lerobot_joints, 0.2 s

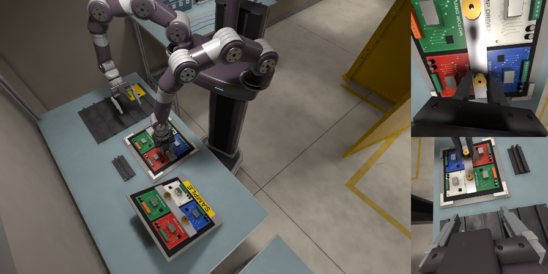R joints 56 50 33 88 -133 -44 10, 313 -356 965, 21 59 -78, 94 -34 0, 94. L joints -39 62 31 67 -1 20 94, 389 -78 885, 0 1 -100, -81 59 1, 35. Torso joints 894. Base. Camera 787 373 1835, -49 -28 -83, -52 86 1
{"right_j1.pos": 55.6, "right_j2.pos": 50.3, "right_j3.pos": 33.2, "right_j4.pos": 87.7, "right_j5.pos": -133.2, "right_j6.pos": -44.5, "right_j7.pos": 9.9, "right_grip.pos": 100, "left_j1.pos": -39.2, "left_j2.pos": 61.6, "left_j3.pos": 30.8, "left_j4.pos": 67.5, "left_j5.pos": -1.3, "left_j6.pos": 20.4, "left_j7.pos": 94.4, "left_grip.pos": 37, "t1.pos": 894.4, "forward.pos": 0.0, "left.pos": 0.0, "turn_left.pos": 0.0}

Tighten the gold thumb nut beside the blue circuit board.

{"right_j1.pos": 55.6, "right_j2.pos": 50.3, "right_j3.pos": 33.3, "right_j4.pos": 87.7, "right_j5.pos": -133.2, "right_j6.pos": -44.5, "right_j7.pos": 9.9, "right_grip.pos": 100, "left_j1.pos": -38.9, "left_j2.pos": 61.2, "left_j3.pos": 31.3, "left_j4.pos": 67.6, "left_j5.pos": -0.2, "left_j6.pos": 20.0, "left_j7.pos": 120.8, "left_grip.pos": 37, "t1.pos": 894.4, "forward.pos": 0.1, "left.pos": -0.1, "turn_left.pos": 0.0}
